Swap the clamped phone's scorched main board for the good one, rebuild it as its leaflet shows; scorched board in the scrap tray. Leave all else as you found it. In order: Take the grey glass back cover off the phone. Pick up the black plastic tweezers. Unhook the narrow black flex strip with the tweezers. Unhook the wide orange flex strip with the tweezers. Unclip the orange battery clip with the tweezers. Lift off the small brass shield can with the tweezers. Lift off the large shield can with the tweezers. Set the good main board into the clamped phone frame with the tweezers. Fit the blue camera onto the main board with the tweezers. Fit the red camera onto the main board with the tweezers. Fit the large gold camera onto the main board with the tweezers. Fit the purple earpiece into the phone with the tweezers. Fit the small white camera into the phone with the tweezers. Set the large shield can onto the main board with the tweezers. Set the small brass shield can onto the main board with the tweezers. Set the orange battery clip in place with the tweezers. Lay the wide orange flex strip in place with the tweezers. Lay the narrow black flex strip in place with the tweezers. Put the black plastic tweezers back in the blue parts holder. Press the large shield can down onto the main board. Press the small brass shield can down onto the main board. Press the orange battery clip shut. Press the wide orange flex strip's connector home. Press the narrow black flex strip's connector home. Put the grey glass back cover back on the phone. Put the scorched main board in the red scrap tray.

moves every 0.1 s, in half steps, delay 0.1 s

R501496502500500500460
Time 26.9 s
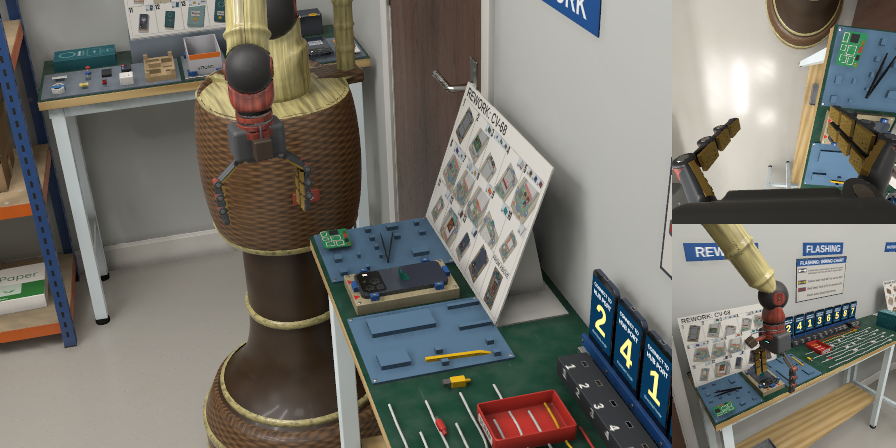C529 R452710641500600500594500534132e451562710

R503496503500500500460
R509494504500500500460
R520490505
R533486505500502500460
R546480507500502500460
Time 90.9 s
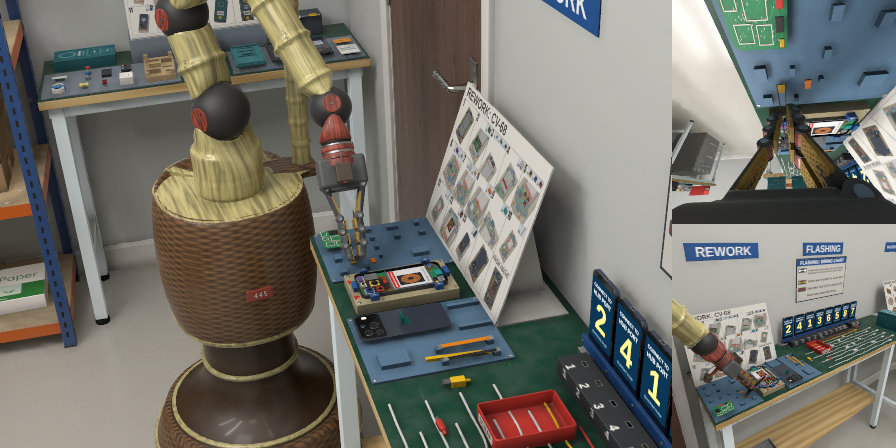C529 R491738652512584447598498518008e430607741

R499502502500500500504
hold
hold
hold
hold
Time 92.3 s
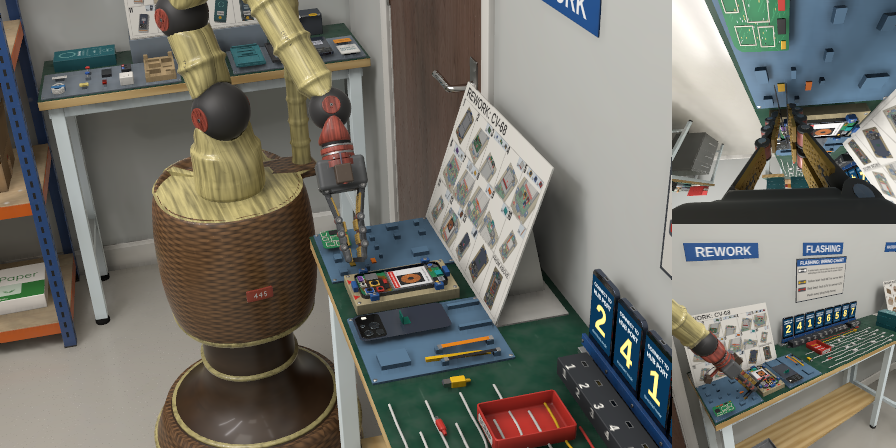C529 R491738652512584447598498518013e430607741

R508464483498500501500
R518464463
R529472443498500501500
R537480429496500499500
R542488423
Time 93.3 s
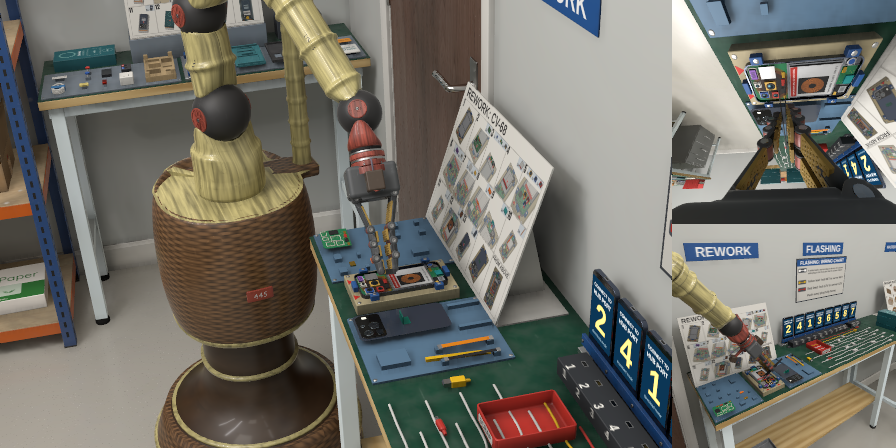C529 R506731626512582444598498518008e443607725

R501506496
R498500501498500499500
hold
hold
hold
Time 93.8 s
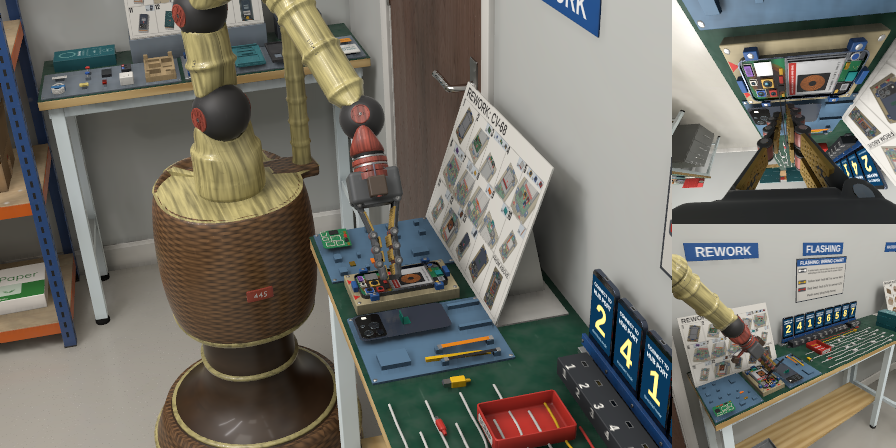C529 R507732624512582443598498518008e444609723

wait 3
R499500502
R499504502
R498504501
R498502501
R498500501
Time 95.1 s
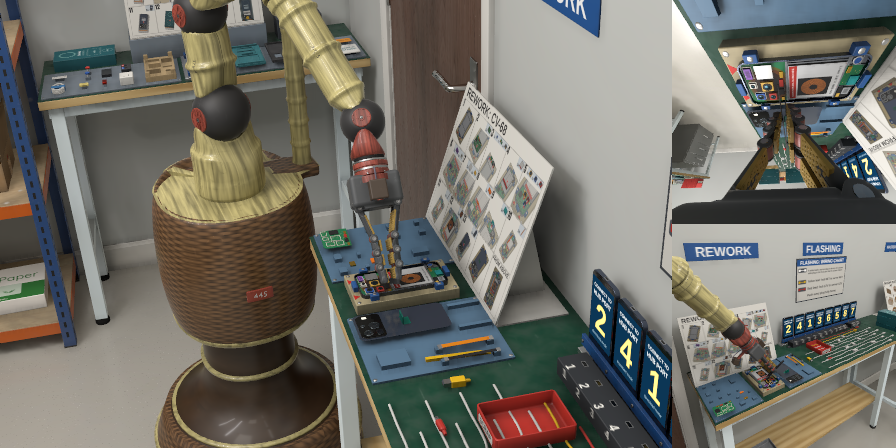C529 R507734624512582444598499519008e445609723

hold
hold
hold
hold
hold
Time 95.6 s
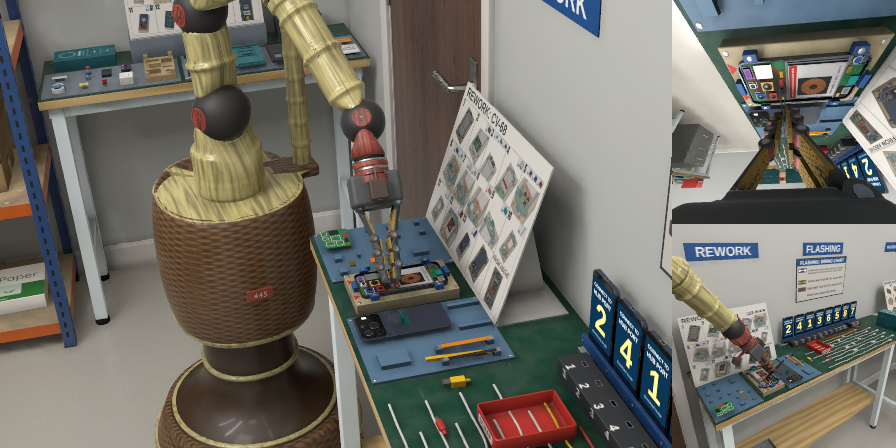C529 R507734624512582444598499519005e445610723

hold
hold
hold
R499494502
R499492502
R498492501
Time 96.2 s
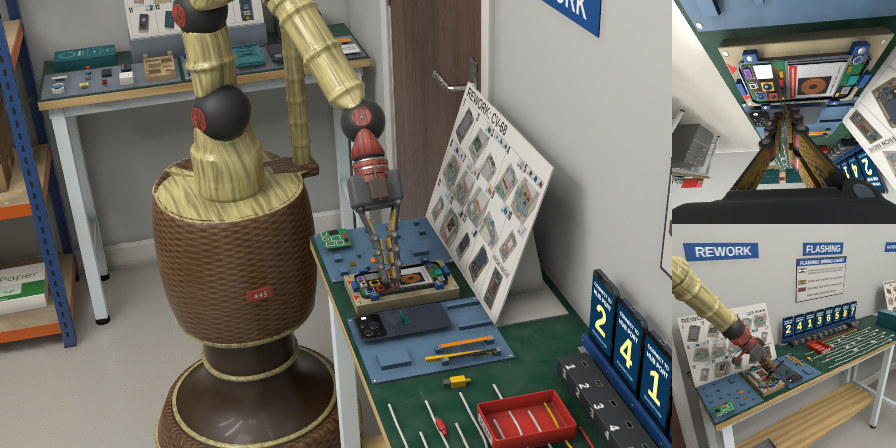C529 R507733624512582444598499519005e445609723

R498492501
R496490501
R496488501
R498484499
R500480487
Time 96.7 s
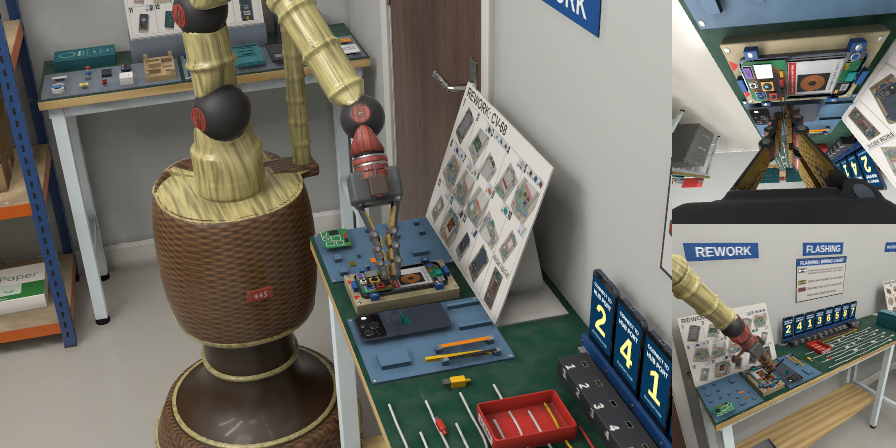C529 R507731624512582444598499519005e444608723

R502478470
R503484447
R506492427
R510494412
R511494403
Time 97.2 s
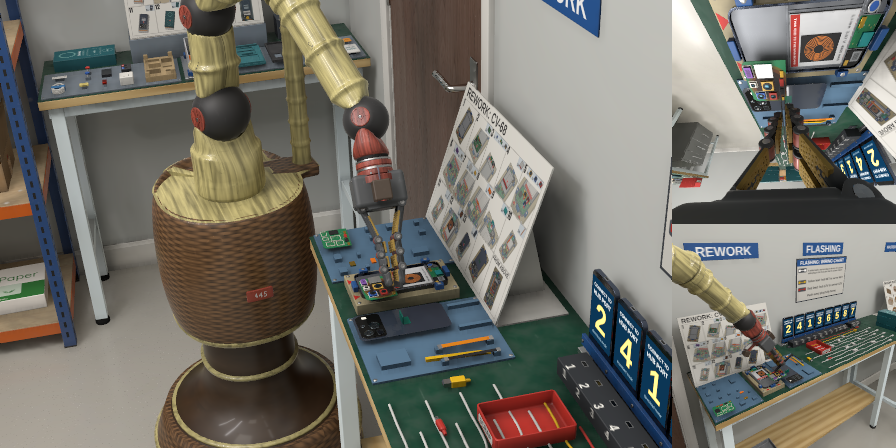C529 R509729611512582444598499519005e447609717

R510494399
R509494397498498499500
R509496402
R508500408
R508506421
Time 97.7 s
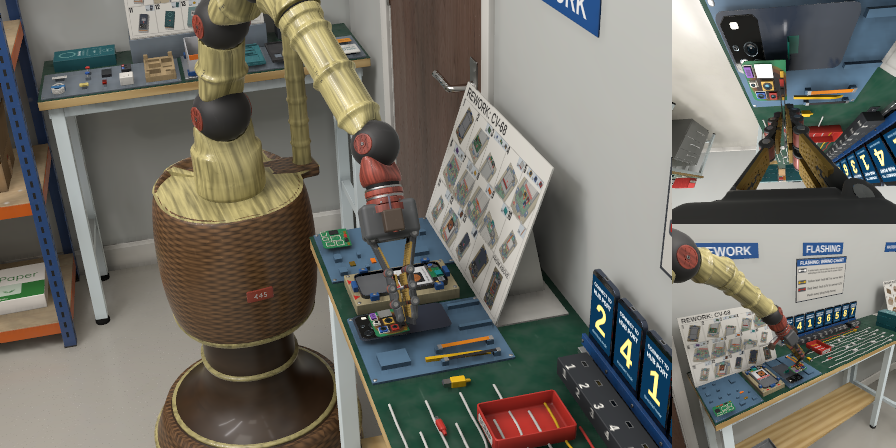C529 R512729583512582445598499520005e455615699

R507514438
R502522464
R500524485
R498516499
R498504501500498500510
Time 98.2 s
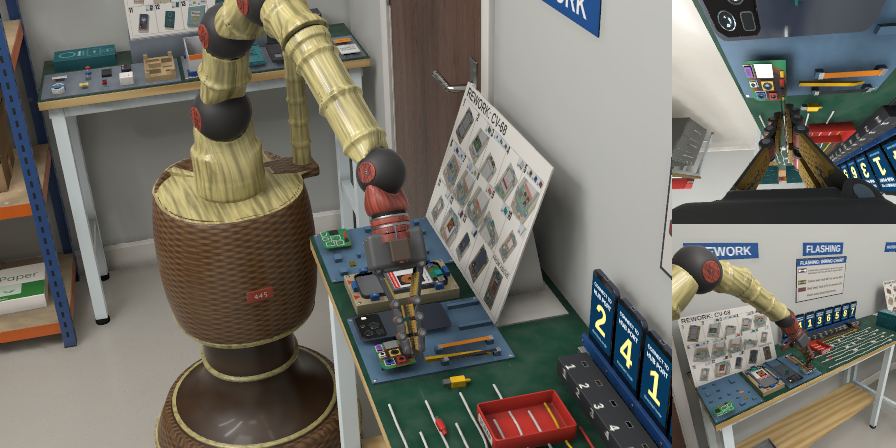C529 R514735571512582444598499520005e458623688

R498498501500498500507
hold
hold
hold
hold
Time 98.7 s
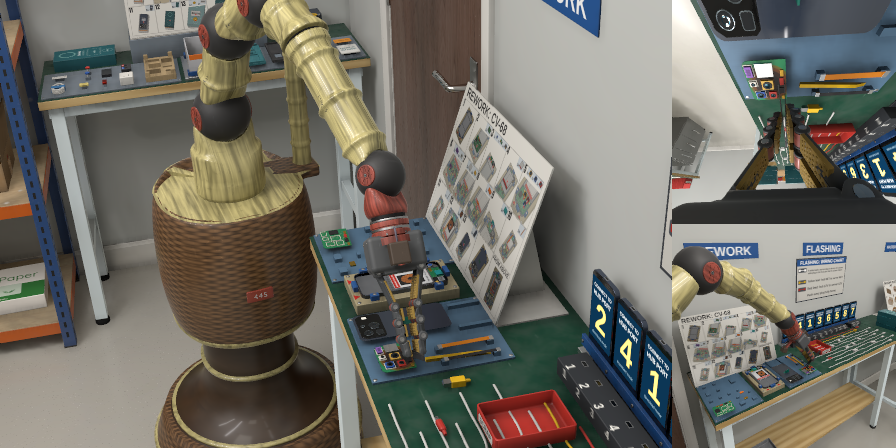C529 R514736571513582444598499521012e458624687

hold
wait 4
R499490502
R497484505
R498484521504500501500
R497490540511500501500
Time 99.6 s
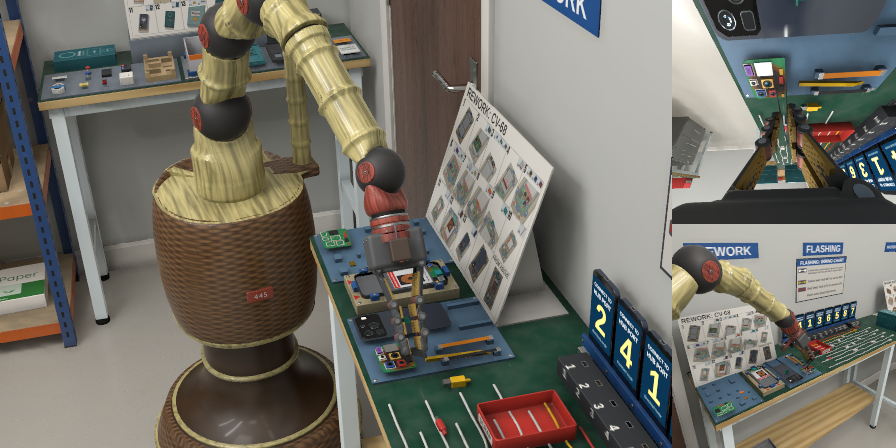C529 R514734572513582444598499520012e458623688

R500492563518500503500
R498496580523500506500
R499496594526500505500
R499494602529500506500
R498494607531498506500
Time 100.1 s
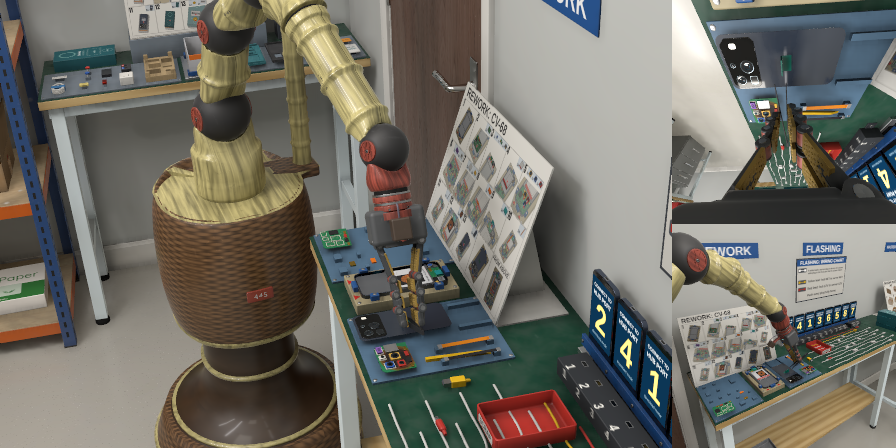C529 R514733592510591460598499520012e457617694

R499496609531498507500
R501498608531500507500
R500496606531500506500
R499498596529500506500
R499500582524500505500
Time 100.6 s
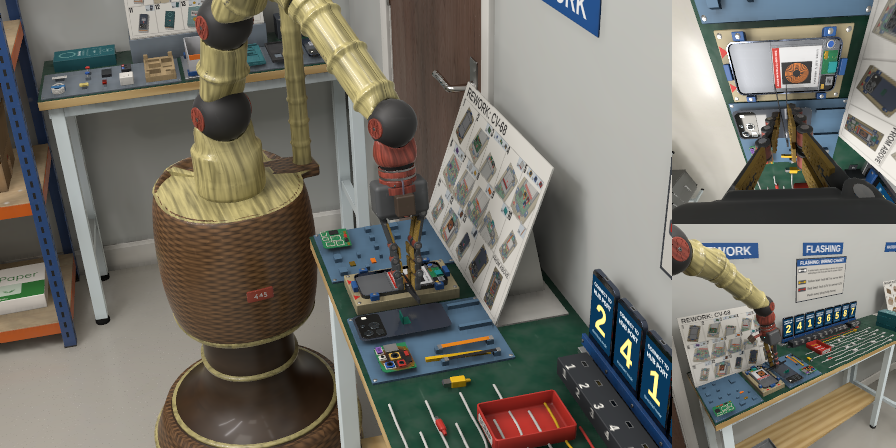C529 R514733620504599486598499521012e456611702

R500506563520500505500
R497510547516498504500
R496512528511500503500
R497512511506500500500
R497510505
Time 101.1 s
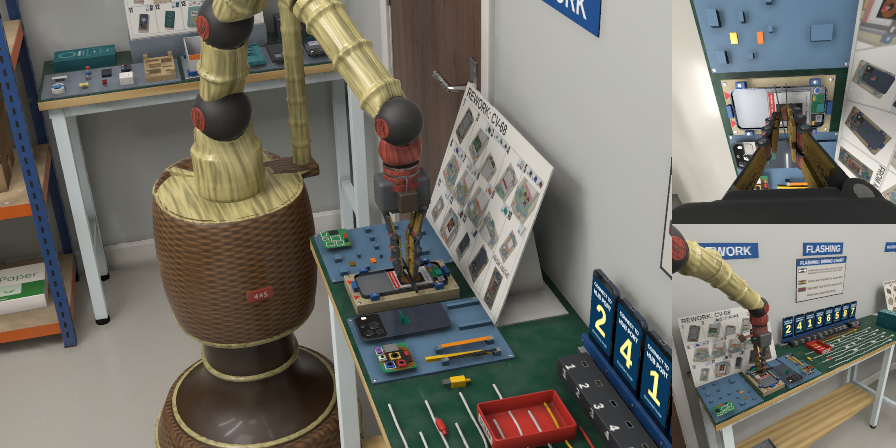C529 R514735633500600499598500521012e458611704

R497508503
R498506501
R498506501
R498504501
hold
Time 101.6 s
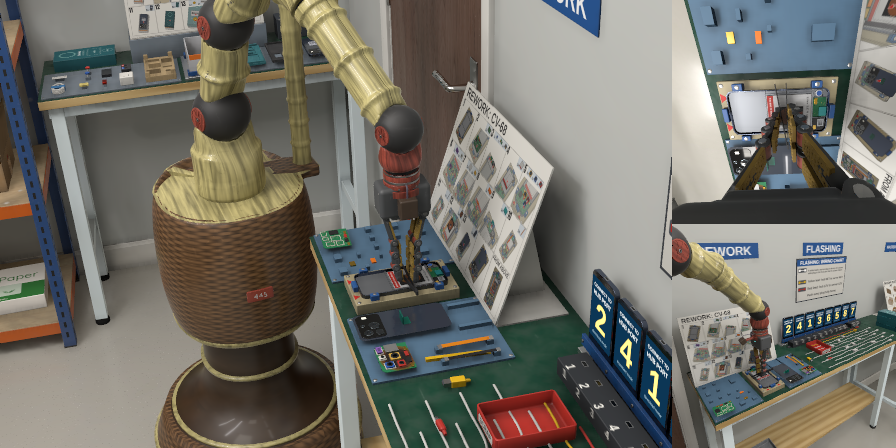C529 R514739633501600500598499521012e459612703

hold
R498490501
R499484502500498500497
R500478506498492499505
R497476511493484498500
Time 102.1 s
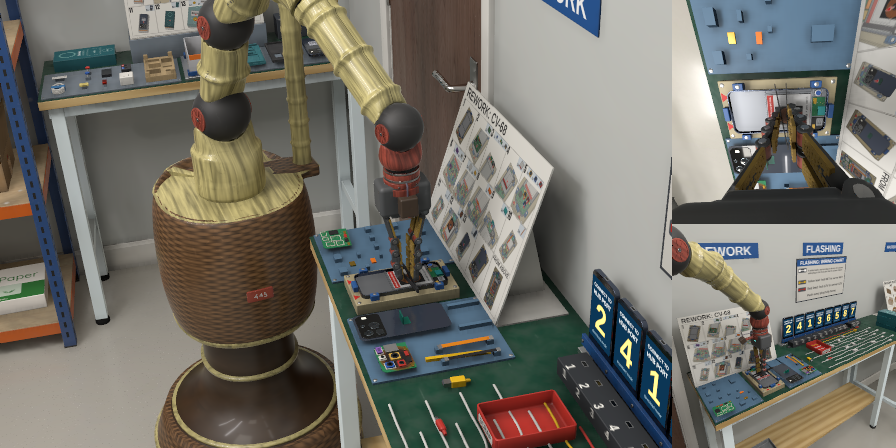C529 R515736634501600499597499524012e458611704

R494474521491474496500
R491476532489468497500
R487480541488464495500
R484482546488460493500
R481484547487458491500
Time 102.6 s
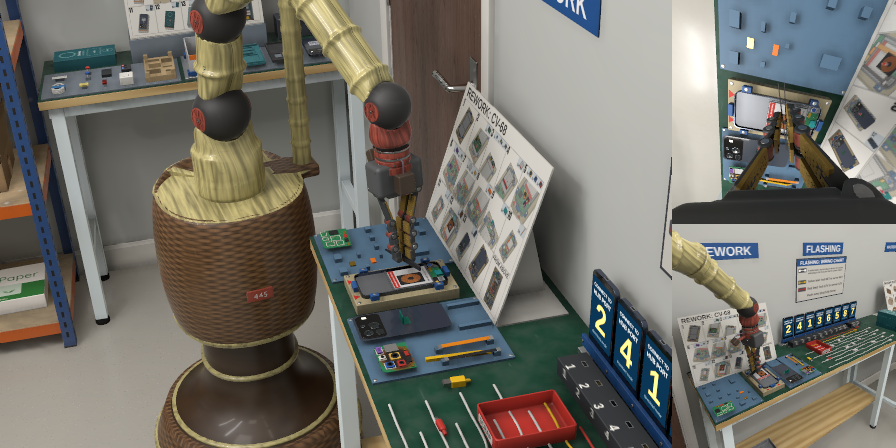C529 R513732641506599491587499549007e452606713

R479486550489458491500
R477490550491458490500
R477490550490458488500e458480542
R473492552490458488500e458482542
R472492554492458488500e458488542
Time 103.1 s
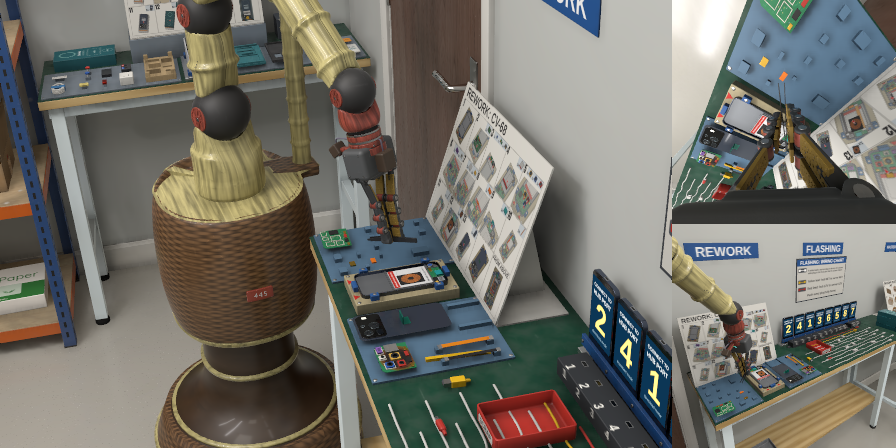C529 R507729655520597485561499579007e440599727

R472494554494456487500e459492539
R472494552494456487500
R469498551496458487500
R465500552498456486500
R465504550497456484500
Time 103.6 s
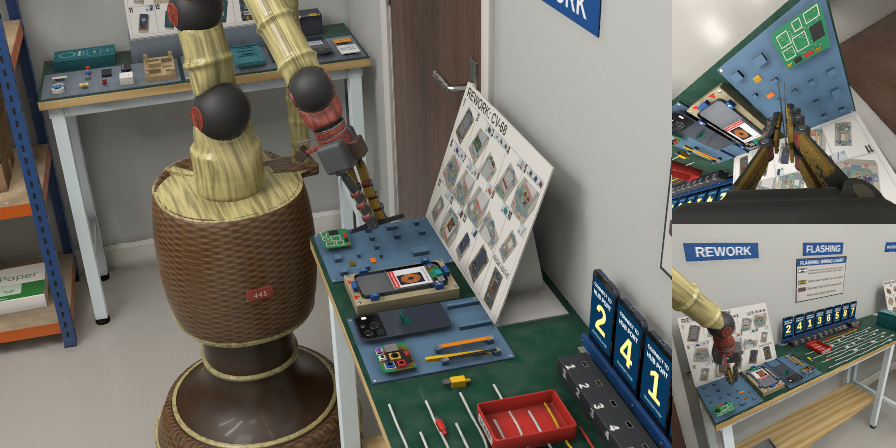C529 R499729670539592492522499598007e426598741

R468508547500458485500
R474510539500464487500
R479514529501470489500
R485514519500476492500
R489512512500480494500
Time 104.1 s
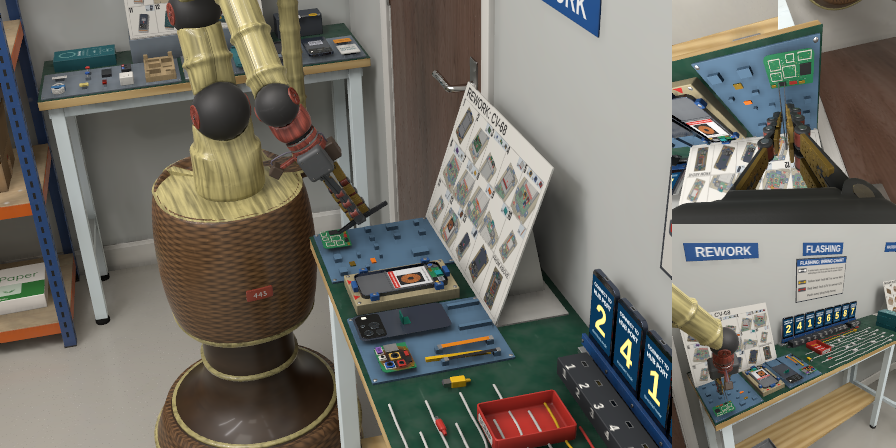C529 R493733679549587504493499600007e424601744

R494508508501488496500
R495504506500494500500
R497500503500498500500
hold
hold
